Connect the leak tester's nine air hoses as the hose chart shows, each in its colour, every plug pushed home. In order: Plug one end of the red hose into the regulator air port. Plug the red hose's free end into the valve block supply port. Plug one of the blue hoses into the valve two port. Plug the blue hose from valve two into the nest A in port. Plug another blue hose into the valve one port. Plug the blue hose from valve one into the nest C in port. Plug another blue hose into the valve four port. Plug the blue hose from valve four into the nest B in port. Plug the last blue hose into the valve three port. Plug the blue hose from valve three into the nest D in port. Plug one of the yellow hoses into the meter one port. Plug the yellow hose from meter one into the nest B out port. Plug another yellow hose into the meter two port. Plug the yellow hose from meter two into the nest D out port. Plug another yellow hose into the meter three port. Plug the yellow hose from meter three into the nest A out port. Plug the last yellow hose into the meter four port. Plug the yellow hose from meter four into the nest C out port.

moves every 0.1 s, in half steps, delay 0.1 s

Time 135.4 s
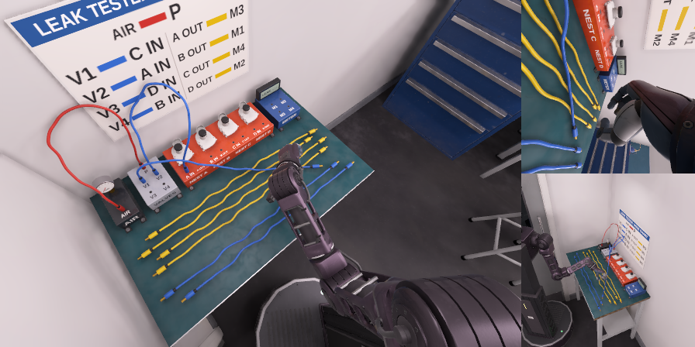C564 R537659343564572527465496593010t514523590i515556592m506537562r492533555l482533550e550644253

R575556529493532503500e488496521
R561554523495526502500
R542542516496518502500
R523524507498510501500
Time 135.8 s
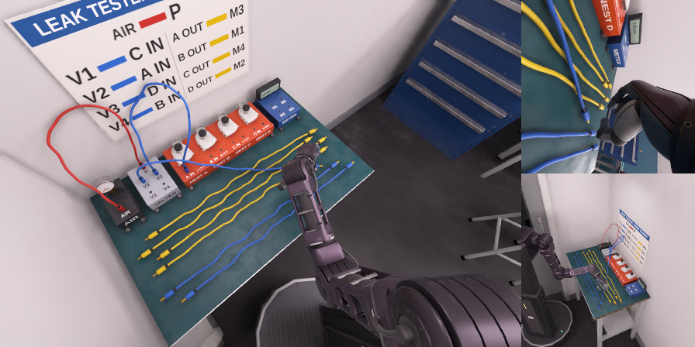C564 R551670348566574511484500599010t514523590i515556592m506537562r492533555l482533550e548643257

R507508501
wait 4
R497500499
hold
R497498499
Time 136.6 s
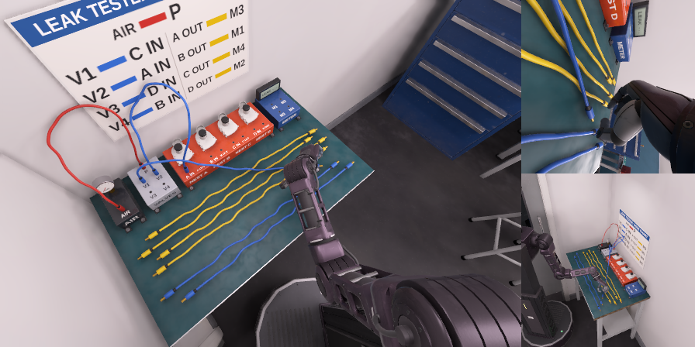C564 R552671348566574510485500599010t514523590i515556592m506537562r492533555l482533550e548643257

hold
hold
R503518501502502499500
R507538501
R506546499500502500500
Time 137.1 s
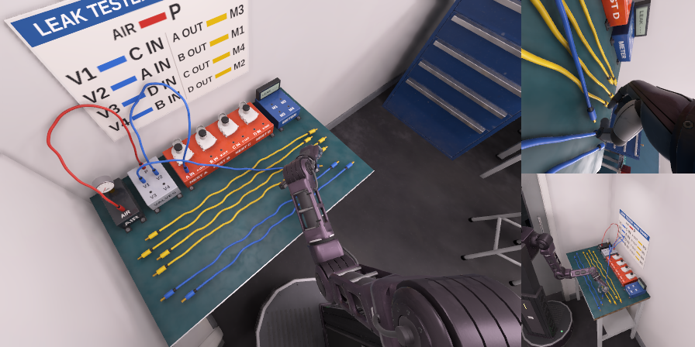C564 R552673348567574510486500599010t514523590i515556592m506537562r492533555l482533550e548643258

R504542498
R502524499
R499508498
hold
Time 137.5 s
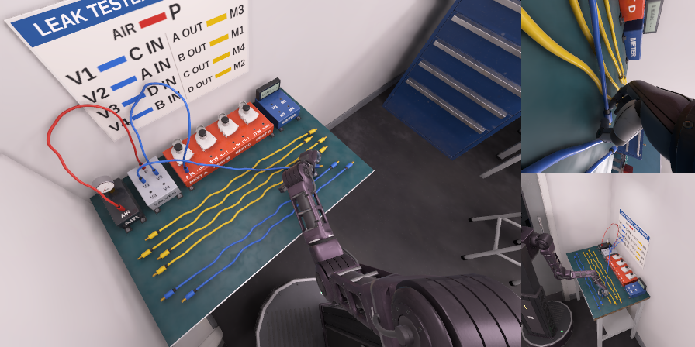C564 R553680349566574509486500599010t514523590i514555592m506537562r492533555l482533550e548643258

hold
R499502498t501504500i501495500
R499504498
Ri501495500
Rt500502500i501494499
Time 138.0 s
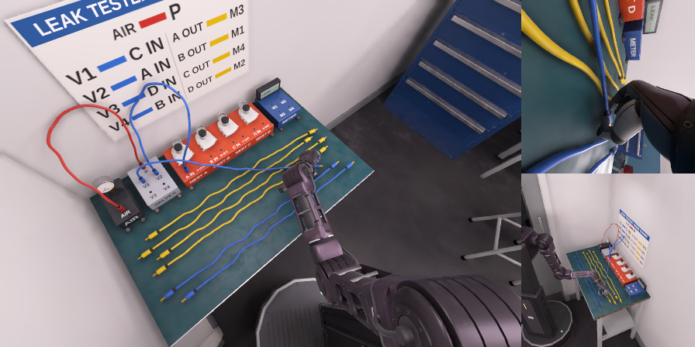C564 R553680349566574510486499599007t515526590i514554592m506537562r492533555l482533550e548643258

Rt500502500i500499499
hold
Rt500499499i501496498
Rt501507496i502488495m500500498r500501499l500500498
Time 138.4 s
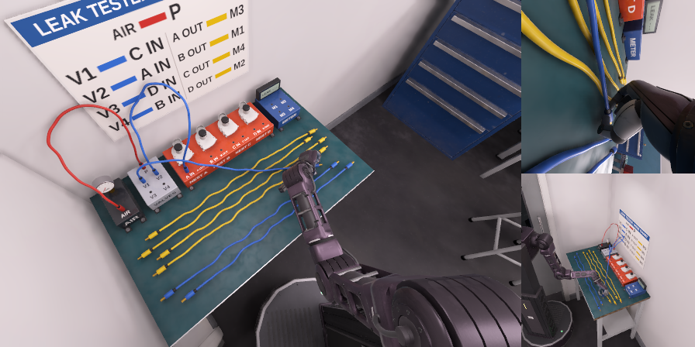C564 R553680349566574510486499599005t515528590i515554592m506537562r492533555l482533550e548643258

Rt502515491i504481489m500500497r500500498
Rt503519488i505478485r500500497
Ri505479486m500500497l501500498
Rm500500497r500500498
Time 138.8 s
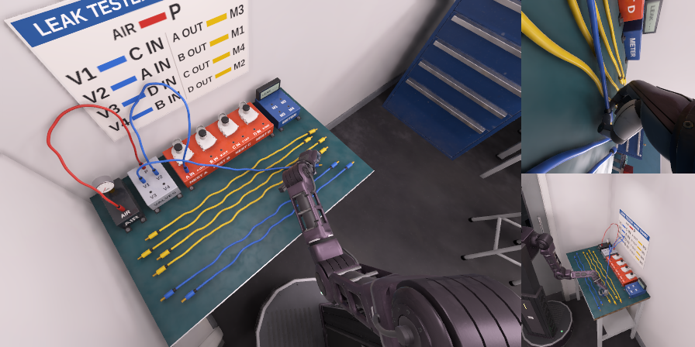C564 R553680349566574510486499599002t516530589i515551591m506537559r492534552l482533548e548643258

Rt502519489r500500498l501501498
Rt502519488i505478485m500500497r500500498l500500498
Rr499500498
Rt501520487i505477484m500500497r499500498l500500498
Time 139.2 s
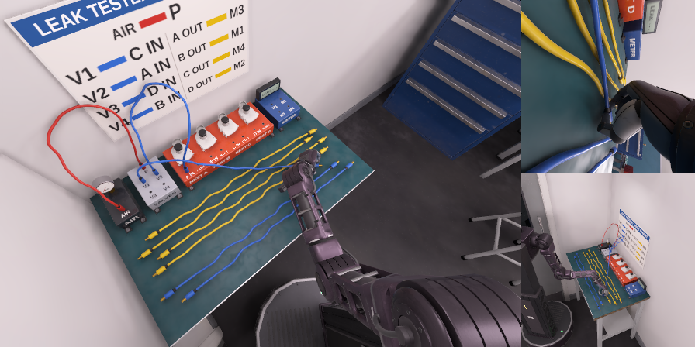C564 R552680349566574510486499599001t516530589i515551592m506537556r492534550l483533546e548643258

Rl501498501
hold
hold
hold
